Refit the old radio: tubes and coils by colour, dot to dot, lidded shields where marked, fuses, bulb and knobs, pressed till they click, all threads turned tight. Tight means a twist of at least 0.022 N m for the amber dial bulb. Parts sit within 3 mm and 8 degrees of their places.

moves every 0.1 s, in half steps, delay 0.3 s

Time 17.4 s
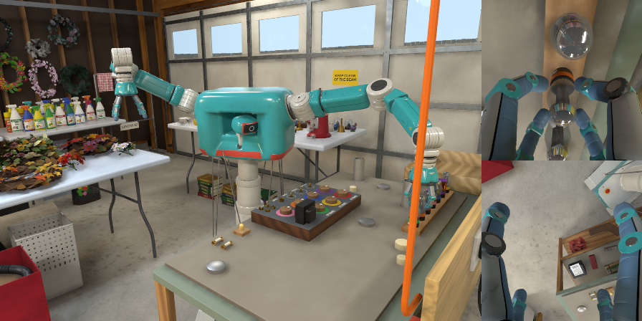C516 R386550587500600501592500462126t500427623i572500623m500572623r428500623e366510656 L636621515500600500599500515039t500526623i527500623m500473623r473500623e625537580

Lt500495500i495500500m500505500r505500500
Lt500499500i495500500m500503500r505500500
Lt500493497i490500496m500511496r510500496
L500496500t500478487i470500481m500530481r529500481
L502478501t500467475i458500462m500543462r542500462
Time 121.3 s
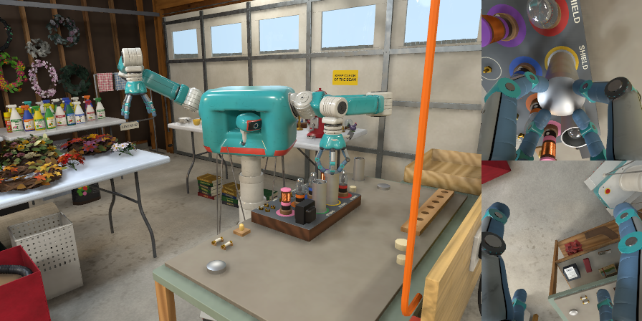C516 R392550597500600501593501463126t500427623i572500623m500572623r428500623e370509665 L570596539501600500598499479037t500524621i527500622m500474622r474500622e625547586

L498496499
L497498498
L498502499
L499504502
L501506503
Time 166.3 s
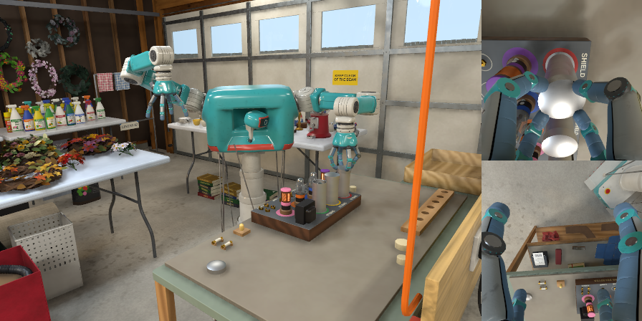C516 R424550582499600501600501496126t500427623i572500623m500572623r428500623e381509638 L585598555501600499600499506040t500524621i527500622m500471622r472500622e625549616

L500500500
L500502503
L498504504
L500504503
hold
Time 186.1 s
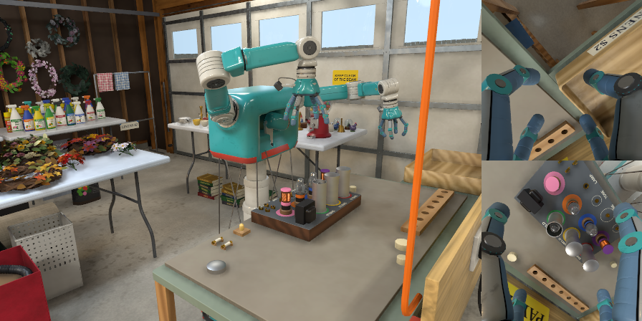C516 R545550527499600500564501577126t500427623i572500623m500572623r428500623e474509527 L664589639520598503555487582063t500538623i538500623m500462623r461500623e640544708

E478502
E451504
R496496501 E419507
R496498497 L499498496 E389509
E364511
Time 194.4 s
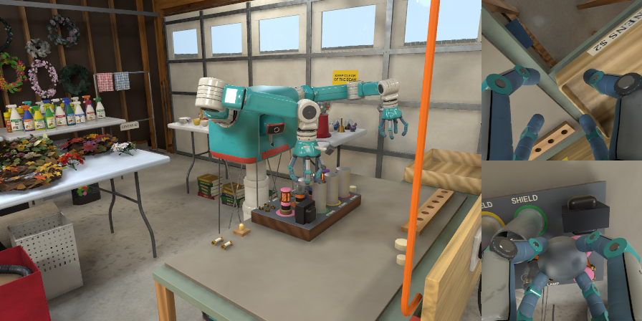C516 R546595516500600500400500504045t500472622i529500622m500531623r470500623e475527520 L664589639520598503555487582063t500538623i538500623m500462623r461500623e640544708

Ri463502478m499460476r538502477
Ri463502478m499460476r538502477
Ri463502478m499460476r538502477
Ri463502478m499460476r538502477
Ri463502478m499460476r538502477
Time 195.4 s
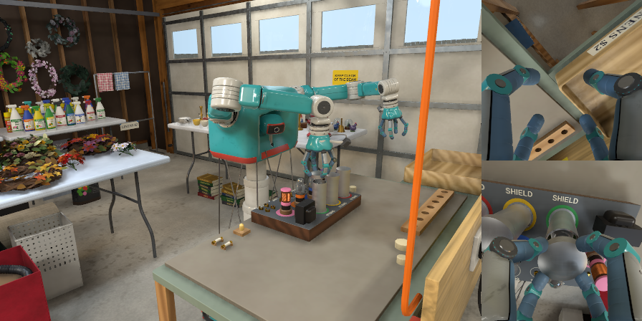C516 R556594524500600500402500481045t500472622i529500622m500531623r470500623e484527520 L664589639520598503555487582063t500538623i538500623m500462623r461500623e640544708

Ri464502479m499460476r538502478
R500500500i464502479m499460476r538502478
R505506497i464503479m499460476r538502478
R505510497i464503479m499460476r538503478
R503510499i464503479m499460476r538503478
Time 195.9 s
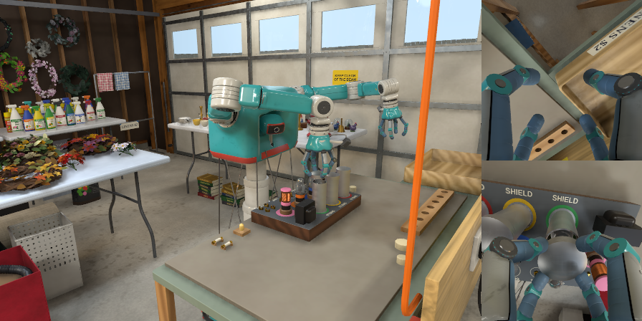C516 R556594524500600500402500482045t500472622i529500622m500531623r470500623e484527520 L664589639520598503555487582063t500538623i538500623m500462623r461500623e640544708

R500510500i464503479m499460476r538503478
R497510501i464503479m499460476r538503478
R497510501i464503479m499460476r538503478
R498508499i464503479m499460476r538503478
R499506502t500525488i464503479m499460476r538503478
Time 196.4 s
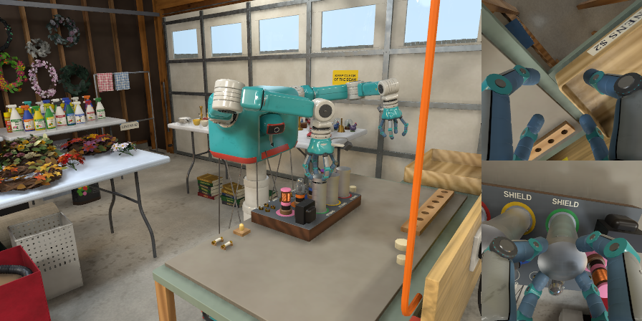C516 R557597523500600500402500481045t500472622i529500622m500531623r470500623e485529520 L664589639520598503555487582063t500538623i538500623m500462623r461500623e640544708

R499502502i464503479m499460476r538503478
Ri464503479m499460476r538503478
Ri464503479m499460476r538503478
Ri464503479m499460475r538503477
R497500501i464503479m499460475r538503477
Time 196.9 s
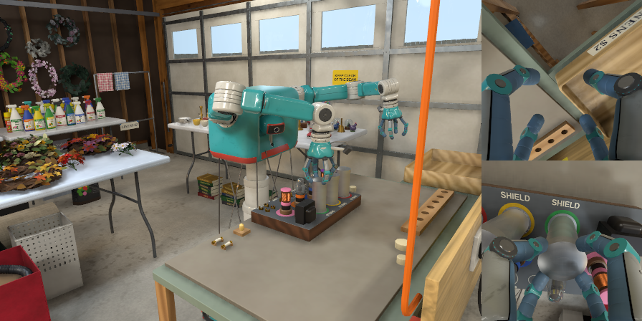C516 R557599523500600500402500481045t500472622i529500622m500531623r470500623e485530520 L664589639520598503555487582063t500538623i538500623m500462623r461500623e640544708

R497508501i464503479m499460476r538503477
R497514501i464503479m499461476r538503477
R499518502i464503479m499461476r538503477
R500522500i464503479m499461477r538503478
R498524499i463503479m499461477r538503478
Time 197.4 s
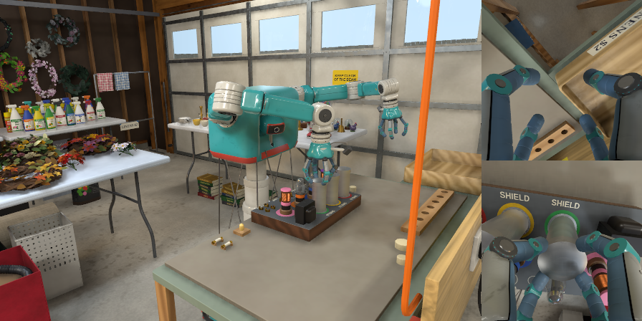C516 R557600523500600500402500482045t500472622i529500622m500531623r470500623e485530520 L664589639520598503555487582063t500538623i538500623m500462623r461500623e640544708

R498522499t500526487m500461479r537500479
R498512499
R498504499
R498498499
R497496501
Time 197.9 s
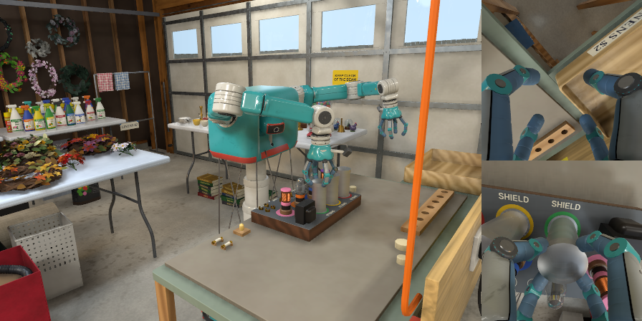C516 R557602523501600500402501482045t500473622i529500622m500531622r471500622e486531520 L664589639520598502555487582063t500538623i538500623m500462623r461500623e640544708

R497496501
hold
Rm500460477
hold
hold
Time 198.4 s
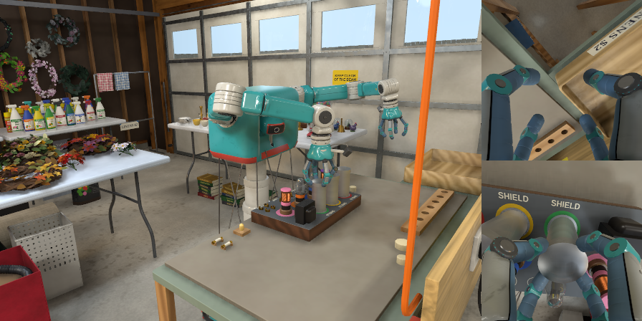C516 R557601523500600500402500482045t500473622i529500622m500531623r471500622e486531520 L664589639520598503555487582063t500538623i538500623m500462623r461500623e640544708

Re497522495
Re494538492
Re494542492
Re496548492
Re498548493 Le498498499
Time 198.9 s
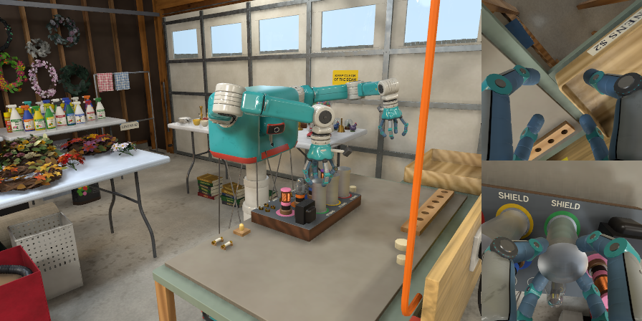C516 R557601523500600500402500481045t500473622i529500622m500531623r471500622e485532519 L664589639520598503555487582063t500538623i538500623m500462623r461500623e640544708

Re499548496 Le502500501
Re499546497
Re504546499
R497500501t500519492i472500487m500470486r528500487e502550501
R498498499t500506498i491500498m500490498r509500498e504532501
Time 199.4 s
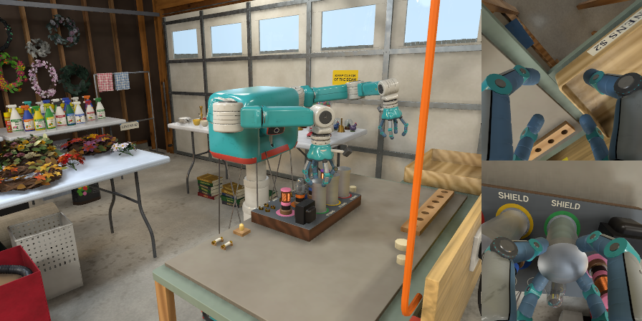C516 R557601523500600500402500481045t500473622i529500622m500531623r471500622e484545517 L664589639520598503555487582063t500538623i538500623m500462623r461500623e640544708

R498500499t500499500i501500500m500501500r499500500
R499502502t500498500i502500500m500502500r498500500
R499504502t500497500i503500500m500503500r498500500
R497500501t500496500i504500500m500504500r497500500
R497490501t500492500i507500500m500506500r493500500
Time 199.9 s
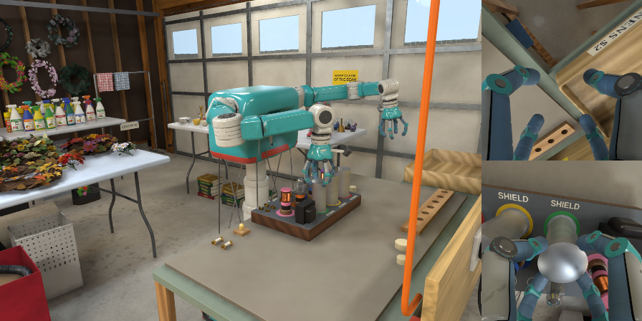C516 R557601523500600500402500482048t500471623i530500623m500533623r469500623e484554517 L664589639520598503555487582063t500538623i538500623m500462623r461500623e640544708

R496472501498498499500m500503499 L497496501
R486458497498490499500m500502499r496500500
R456452485500466500500m500501500
R420458473500442500500
R394482464500422500500t500499501m500500501
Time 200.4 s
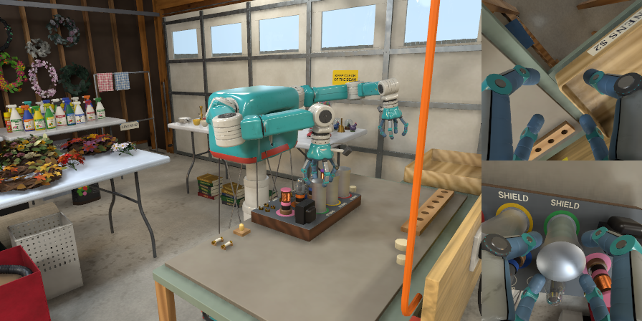C516 R556600523500600500402500481062t500463623i537500623m500538623r463500623e484553517 L664589639520598503555487582063t500538623i538500623m500462623r461500623e640544708

R384508461499414502500
R382524461499412502500
R388530462499414502500
R405528468500426500500
R422524474500440500500
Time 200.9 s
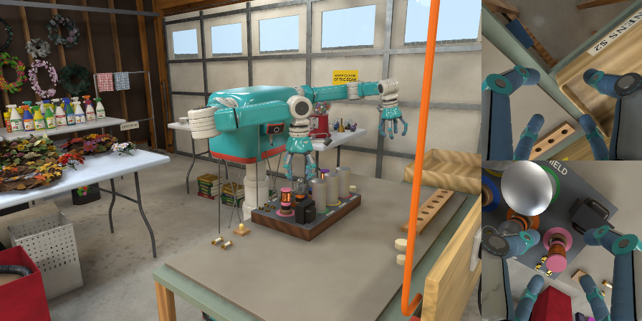C516 R535594515500600500426500433065t500461623i538500623m500539623r462500623e463547517 L664589639520598503555487582063t500538623i538500623m500462623r461500623e640544708

R426526475500442500500
R420532473499438502500
R405540468499428502500
R394546462500418500500
R391552461500416500500
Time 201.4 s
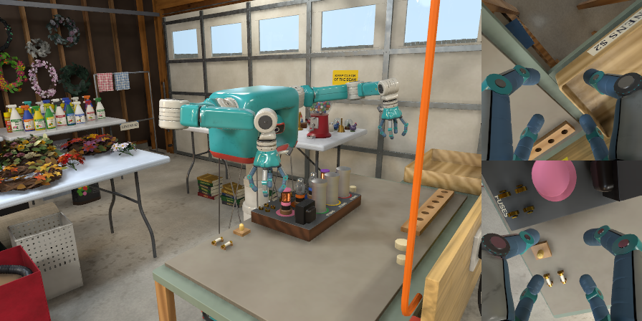C516 R511602507500600500482500402064t500461623i538500623m500539624r461500623e440540525 L664589639520598503555487582063t500538623i538500623m500462623r461500623e640544708

R394558462498418499500
R408566467498428499500
R425566473499442502500
R454552485499464502500
R483536494500484500500
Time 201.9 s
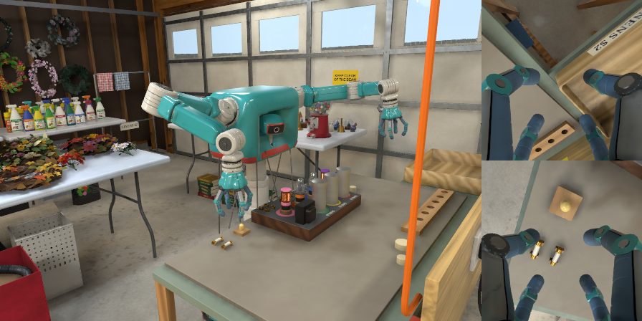C516 R483615497500600500551500414064t500461623i538500623m500539624r461500623e429530534 L664589639520598503555487582063t500538623i538500623m500462623r461500623e640544708

R496524501
R497514501499498502500
hold
hold
hold
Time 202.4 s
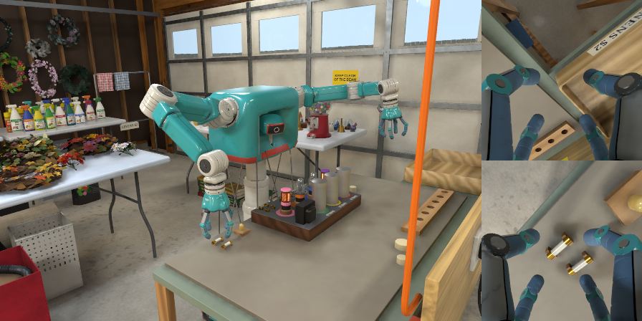C516 R473628493500600500574500432064t500461623i538500623m500539624r461500623e428533533 L664589639520598503555487582063t500538623i538500623m500462623r461500623e640544708

hold
Rt500512500i495500501m500489500r505500501
Rt500517500m500492502
Rm500491501r505500500
Rm500490500
Rm500489499
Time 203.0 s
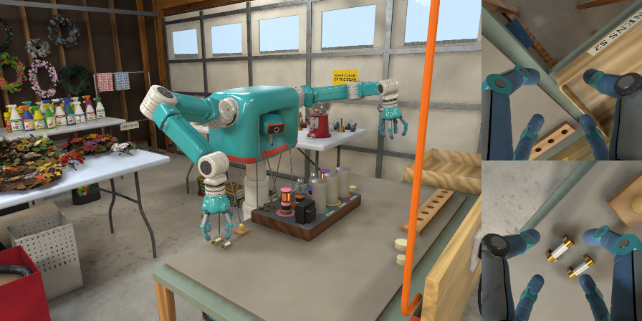C516 R472629493499600500574501433060t500464624i538500623m500537624r462500623e428533533 L664589639520598503555487582063t500538623i538500623m500462623r461500623e640544708

Rt500501500m500490499
Rm500494499
hold
hold
R497504503
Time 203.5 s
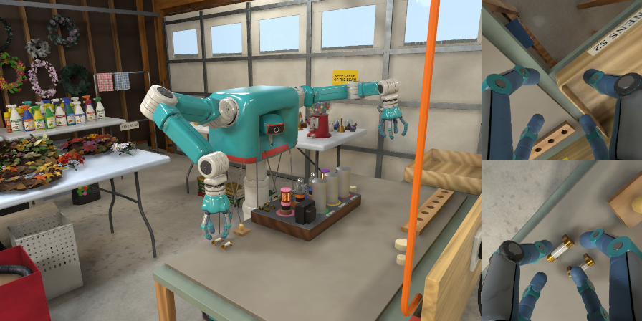C516 R472629493499600500574500433030t500478623i534500624m500522624r467500623e428533533 L664589639520598503555487582063t500538623i538500623m500462623r461500623e640544708

R496510505
R497516503
R497516501
R500514500
R500508500
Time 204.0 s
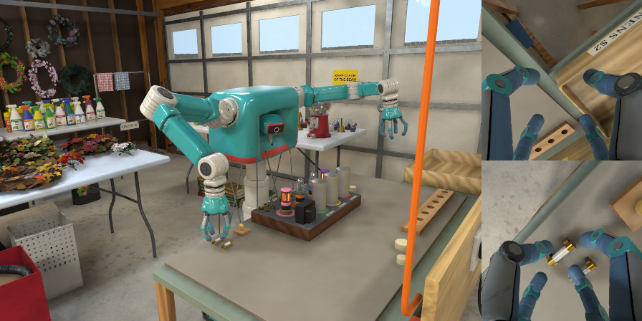C516 R472630494499600500574500433027t500478623i534500624m500519624r467500623e428534533 L664589639520598503555487582063t500538623i538500623m500462623r461500623e640544708

hold
R497500501
hold
hold
Ri491500500r509500501
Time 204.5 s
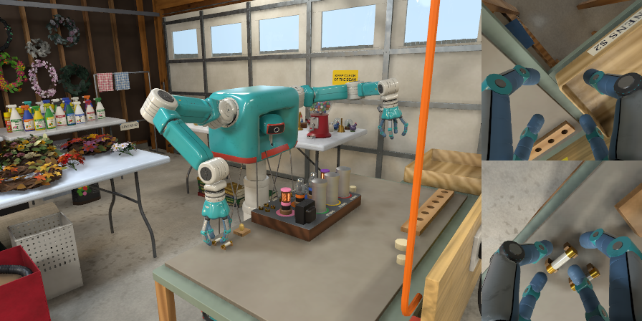C516 R472634494499600500574501433027t500478623i534500624m500519624r467500623e429536532 L664589639520598503555487582063t500538623i538500623m500462623r461500623e640544708

Rr508500501
Ri490500500r509500501
Ri492500499r508500499
Rr506500499
Ri492500499r508500498
Ri489500498r512500497
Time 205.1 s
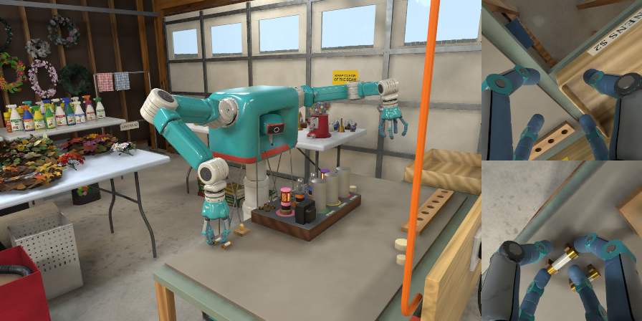C516 R472634494499600500574501433027t500478623i526500624m500519624r474500624e429536532 L664589639520598503555487582063t500538623i538500623m500462623r461500623e640544708

Ri488500497r513500496
Ri486500495r514500495
Ri485500494r515500494
hold
hold
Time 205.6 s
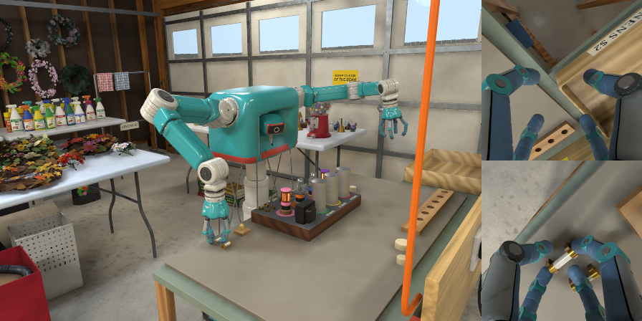C516 R472634494499600500574500433027t500478623i523500625m500519624r477500625e429536532 L664589639520598503555487582063t500538623i538500623m500462623r461500623e640544708

R503482503
R511464510498500499500
R535450529494500494500
R557448549491500490500
R573454560489500488500
R578462564490500486500
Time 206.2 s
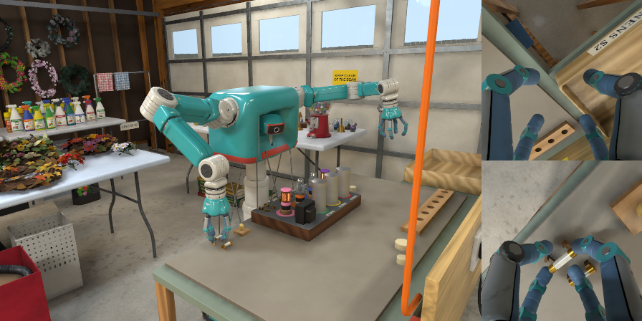C516 R473630494500600499574500433027t500478623i523500625m500519624r477500625e428534533 L664589639520598503555487582063t500538623i538500623m500462623r461500623e640544708

R568472556489500488500
R558480547491500490500
R561484550491500489500
R569482557491500489500
R574482561490500486500
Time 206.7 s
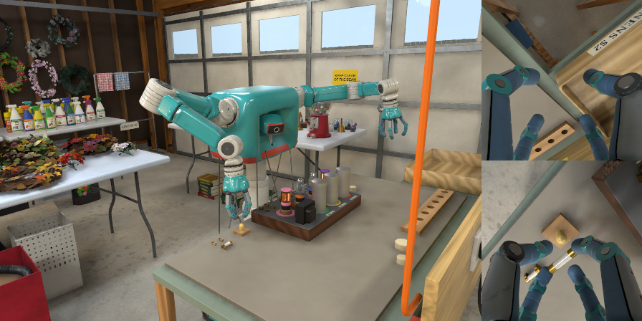C516 R491620509510599490573486433027t500478623i523500625m500519624r477500625e428528535 L664589639520598503555487582063t500538623i538500623m500462623r461500623e640544708

R575486559490500486500
R558498547491500489500
R535508529494500494500
R515506513
hold
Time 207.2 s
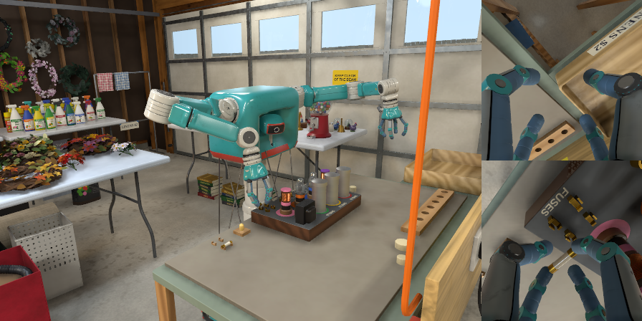C516 R511616523521596481571472436027t500478623i523500625m500519624r477500625e432537530 L664589639520598503555487582063t500538623i538500623m500462623r461500623e640544708

hold
hold
R496506501
R493512502
R493516502
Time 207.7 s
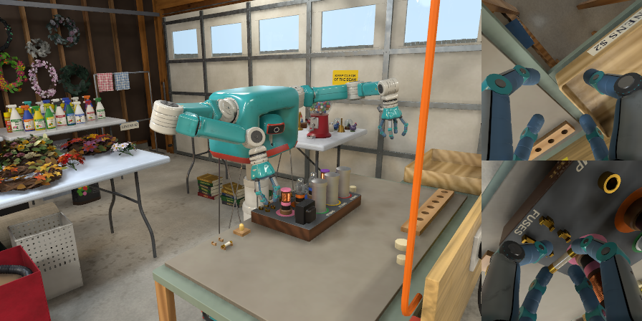C516 R516617527523595478570468436027t500478623i523500625m500519624r477500625e435544527 L664589639520598503555487582063t500538623i538500623m500462623r461500623e640544708

R497514501
R500510500
R500506500
hold
hold
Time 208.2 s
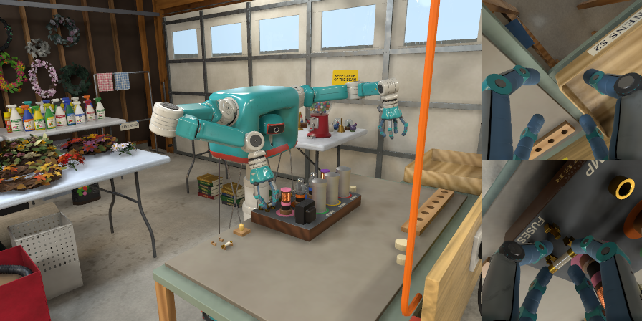C516 R515621527523595478570468436027t500478623i523500625m500519624r477500625e435545527 L664589639520598503555487582063t500538623i538500623m500462623r461500623e640544708

hold
Ri510500500r490500500
Ri509500500r491500500
Ri509500500
Ri510500500r490500500
Ri509500499r491500499
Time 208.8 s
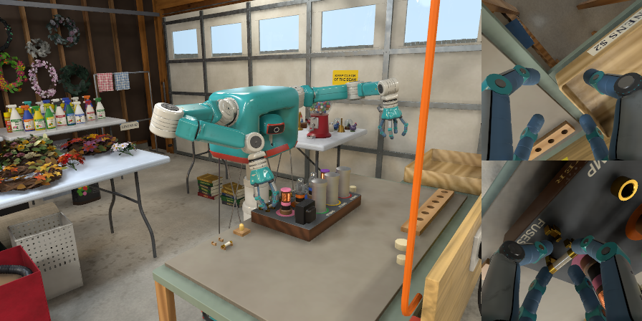C516 R515621527523595478570468436027t500478623i524500624m500519624r476500624e435546527 L664589639520598503555487582063t500538623i538500623m500462623r461500623e640544708

Ri507500499
hold
hold
hold
R499484502t500505500i495500500m500497500r505500500
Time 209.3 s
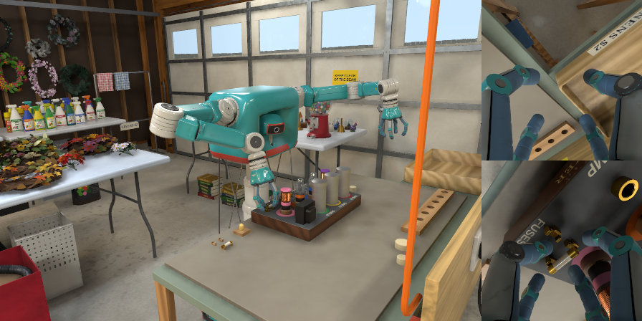C516 R515622527523595478570468436027t500478623i538500624m500519624r462500624e435546527 L664589639520598503555487582063t500538623i538500623m500462623r461500623e640544708

R500472500t500506500i487500500r512500500
R502476501r513500500
R499488502i487500499r513500499
Ri486500499r513500499
Rt500504498i493500498m500494497r507500498
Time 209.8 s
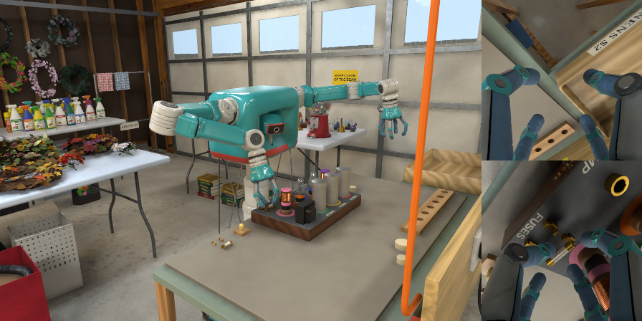C516 R515618527523595478570468436021t500483624i532500624m500517624r467500624e435544527 L664589639520598503555487582063t500538623i538500623m500462623r461500623e640544708

Rt500515491i481500490m500478487r520500490
R500498500t500499500i496500500m500501500r504500500
R500500500i500500503
R500502500t500493504i505500504m500509505
R498506499t500509496i489500494m500489494r511500494
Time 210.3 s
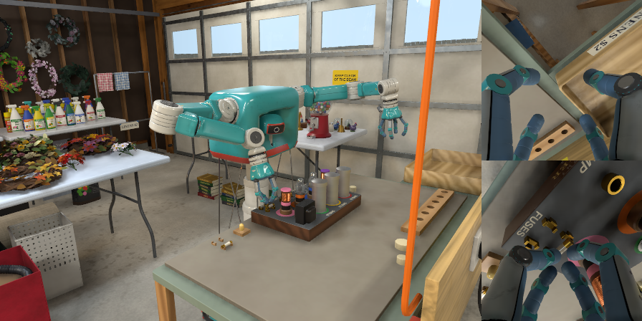C516 R515618527523595478570468436000t500492619i513500619m500505618r487500619e435543527 L664589639520598503555487582063t500538623i538500623m500462623r461500623e640544708

R498510499t500499500i500500501m500502501r500500501
R500514500i502500502
R502516501
R502518501i505500503
R503518499i507500503r495500503
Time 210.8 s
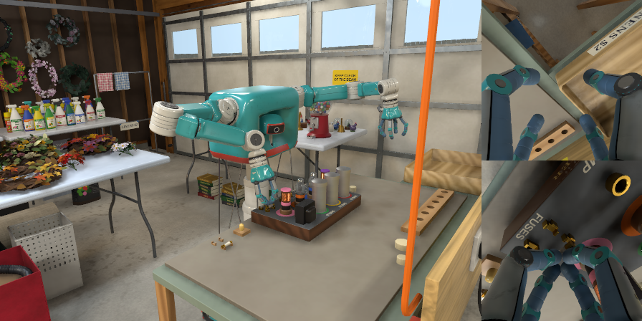C516 R515620527523595478570468436007t500488621i511500621m500509621r488500621e435545527 L664589639520598503555487582063t500538623i538500623m500462623r461500623e640544708

R501508496r494500503
R501502498i509500504r494500504
R497488501i510500504r493500504
R494476504i510500505r492500505
R496480505i505500502r495500502
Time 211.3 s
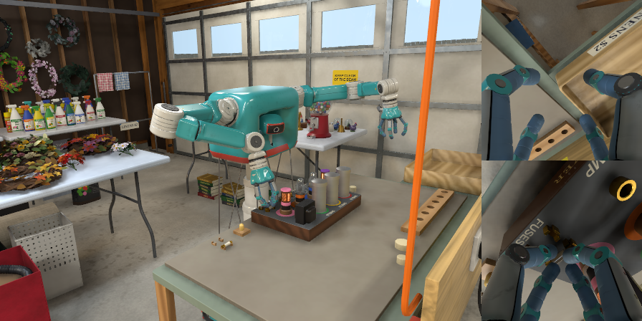C516 R515621527523595478570468436017t500484623i511500621m500515623r488500621e435546527 L664589639520598502555487582063t500538623i538500623m500462623r461500623e640544708

R497490503i498500499r501500499
Ri496500498r503500498
hold
R498494499t500495500i503500499m500505500r497500499
R489486490501500503500t500487500i512500500m500514500r488500500
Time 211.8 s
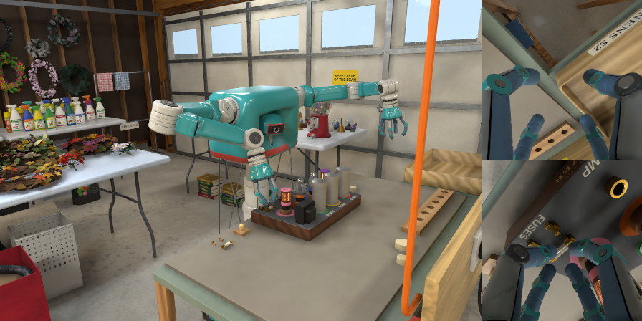C516 R514618528523595478570468436017t500484623i519500624m500515623r482500624e434543527 L664589639520598503555487582063t500538623i538500623m500462623r461500623e640544708

R475482473504500506500t500483500i517500500m500518500r483500500
R451490444509500510500
R434502421513500513500
R431510418513500513500
R438516426511500512500i501500500
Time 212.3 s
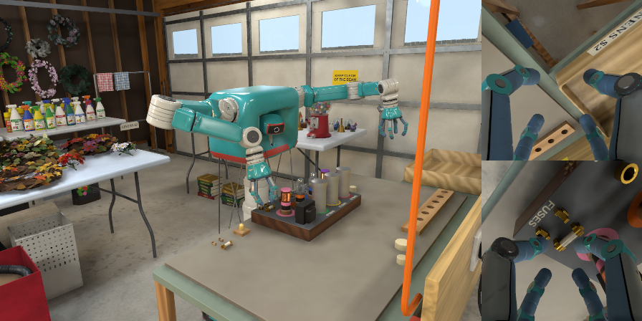C516 R511616523521596481571472436045t500470623i529500623m500528623r472500623e433539529 L664589639520598503555487582063t500538623i538500623m500462623r461500623e640544708

R443518430511500512500
R439520429511500512500
R433524423511500512500
R432530420512500515500
R448532436509498511500
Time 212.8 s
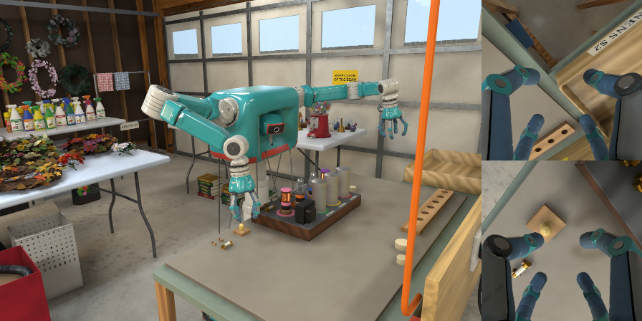C516 R493620503509599492573488433054t500466623i534500623m500534623r466500623e429533533 L664589639520598503555487582063t500538623i538500623m500462623r461500623e640544708

R467528459506498508500
R482516484
hold
hold
hold
